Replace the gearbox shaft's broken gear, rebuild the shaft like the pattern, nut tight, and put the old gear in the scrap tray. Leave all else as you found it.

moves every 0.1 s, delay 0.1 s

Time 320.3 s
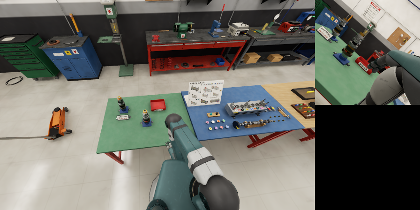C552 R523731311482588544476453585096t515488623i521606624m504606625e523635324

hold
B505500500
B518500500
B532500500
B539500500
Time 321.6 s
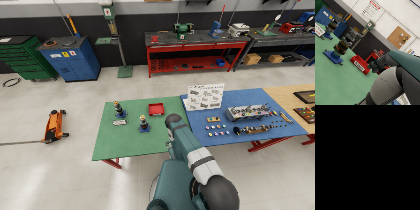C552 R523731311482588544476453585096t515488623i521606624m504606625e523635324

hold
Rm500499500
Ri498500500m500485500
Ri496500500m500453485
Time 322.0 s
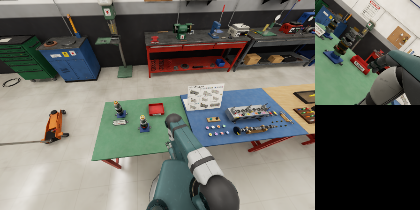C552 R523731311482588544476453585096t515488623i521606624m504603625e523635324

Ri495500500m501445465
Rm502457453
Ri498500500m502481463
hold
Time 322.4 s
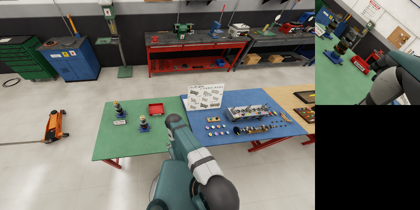C552 R523731311482588544476453585072t515488623i516604624m505546586e523635324

hold
hold
R496492506499500500500t500511501i499489501
R491482513497499501500
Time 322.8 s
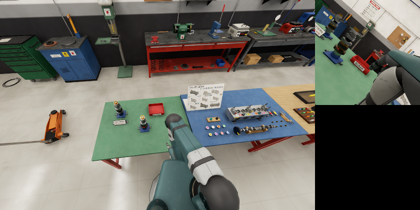C552 R522730312482588543476453585068t515490624i515603625m506543575e523633325

R485472520495499501500t500515501i500486501
R482466525494499501500t500512500i500488500
R480462528494499501500t500513500i500487500
R480460529494499501500t500502500i500499500
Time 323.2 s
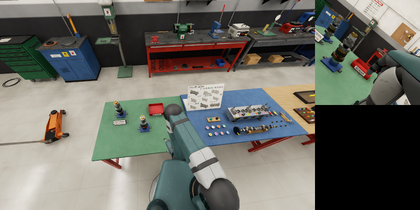C552 R516718321480591536476459588045t515505624i515587625m506543575e520614325

R480460528494500502500t501515499i501487499m500500498
R479460528493500502500t500504500i500496500m500501500
R479460529493500501500m500500501
R480460529494501501500t499499500m500500501
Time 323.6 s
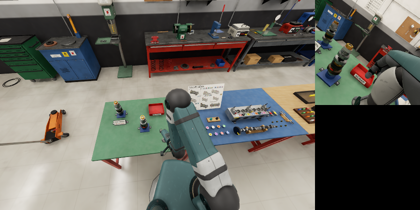C552 R506699335477594526476469592031t516515624i515578625m506544574e521573313

R480460529494501502500
R479460529493501501500
R479460529493502501500
R480461528493502502500
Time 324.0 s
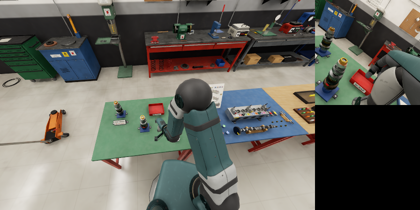C552 R498684346476595518478476595032t515515624i515579625m506544575e525556301

R480461528494502502500
R480460529494502501500
R480460529493503501500
R479461529493503502500
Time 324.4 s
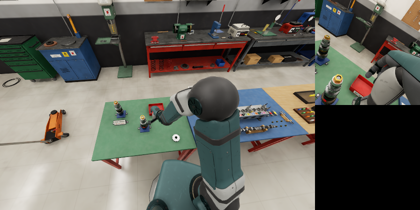C552 R488664360474596509483486598032t515515624i515579625m506544575e530543286

R479461529494503502500
R480461528494504502500
R481463527494504502500
R482466525494504502500
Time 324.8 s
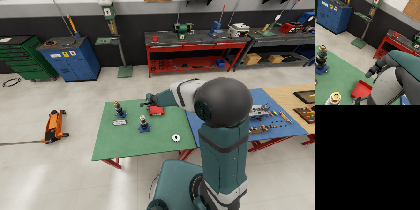C552 R479647372471596501489495599032t515515624i515579625m506544575e531542283

R486473520496503502500
R491482514497502501500
R496491507
hold
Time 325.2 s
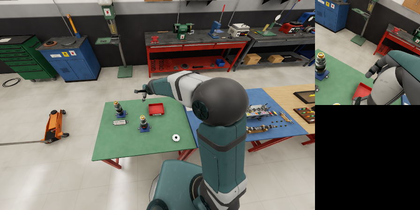C552 R475639378470595497492500600032t515515624i515579625m506544575e530542284

R500500499
hold
hold
R500503500
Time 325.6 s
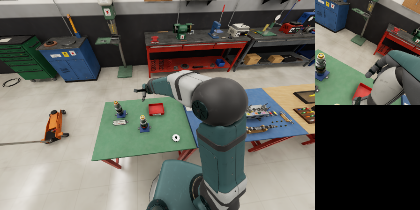C552 R475639378470595497492500600032t515515624i515579625m506544575e530542284

R500507500e500507500
R500512500e500513499
R501516500e501517499
R501520500e500519500
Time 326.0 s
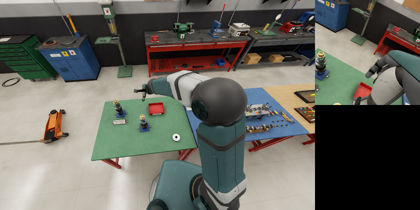C552 R475639378470595497492500600032t515515624i515579625m506544575e530542284

R500524500e499521502
R500525500e499522502
R500522500e500521500
R500521500e500521500
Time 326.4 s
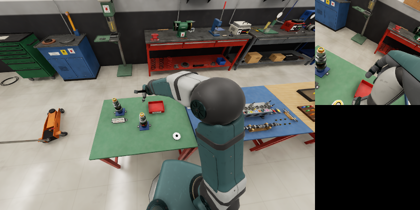C552 R475641378470595497492500600032t515515624i515579625m506544575e530543285

R500520500e500521500
R500519500e500520499
R500520500e500520499
R501521500e500521500
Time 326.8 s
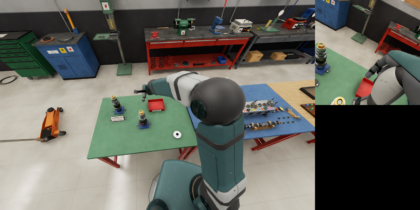C552 R475641378470595497492500600032t515515624i515579625m506544575e530543285

R501520500e500521499
R500520500e500521499
R500521500e500521500
R500520500e500520500
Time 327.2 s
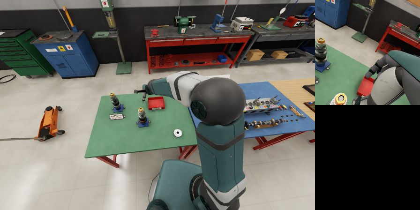C552 R475640378470595497492500600032t515515624i515579625m506544575e530542285

R500520500e500520500
R500521500e500520500
R500520500e500520499
R501520500e500520499
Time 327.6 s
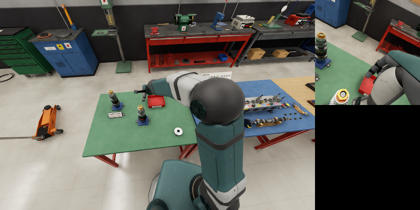C552 R475641378470595497492500600032t515515624i515579625m506544575e530543285

R501519500e501520499
R500520500e500520499
R500520500e500520500
R500520500e500520500
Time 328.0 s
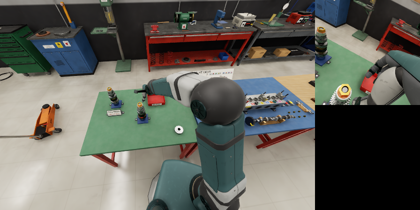C552 R475641378470595497492500600032t515515624i515579625m506544575e530542285

R500519500e500520499
R500517500e501520498
R500514500e502518497
R501509499e501512498
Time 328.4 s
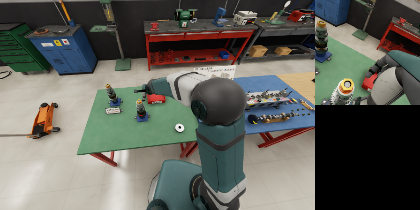C552 R475639378469595498492500600032t515515624i515579625m506544575e530542284

R501504499
hold
R500501500
hold
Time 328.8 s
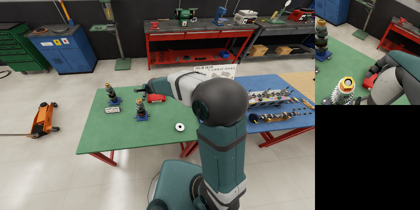C552 R475639378470595498492500600032t515515624i515579625m506544575e530542284

hold
R500502500500503503500
R499505501500506506500
R498507502500509509500
R497509502500511511500
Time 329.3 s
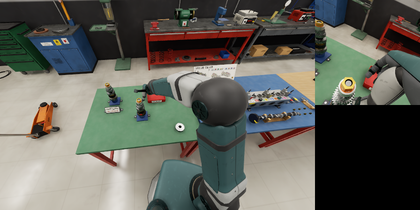C552 R474640378465594499496500600032t515515624i515579625m506544575e530542285

R497511501500511513500
R496511502501511514500
R496512502502511514500
R496513502503509514500t500501500
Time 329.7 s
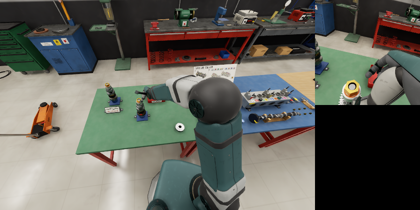C552 R472644379449586507513500599032t515515624i515579625m506544575e529544286

R494514503503508513500t501509499i501492499m500500499
R492515503502506511500t500503500i500497500m500500499
R490515503502503507500t501512499i501488499m500500498
R491513503501500503500t500498501i500501501m500500501
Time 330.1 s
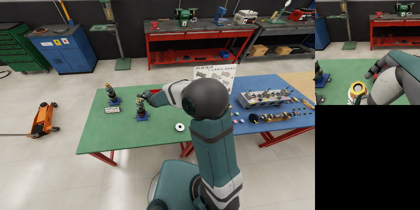C552 R469649381435574516525500597024t515520624i516574625m506544574e526547291

R494507502m500500501
hold
hold
Rt500506500i500494500
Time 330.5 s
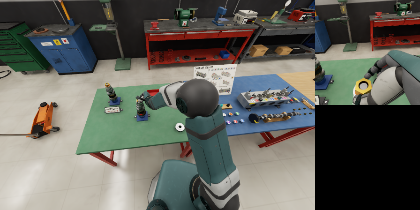C552 R466652382433572517525500597026t515518625i516575626m506544574e524550294

hold
Rt500506500i500493500
Rt500506500i500493500
Rt500500499i500496500
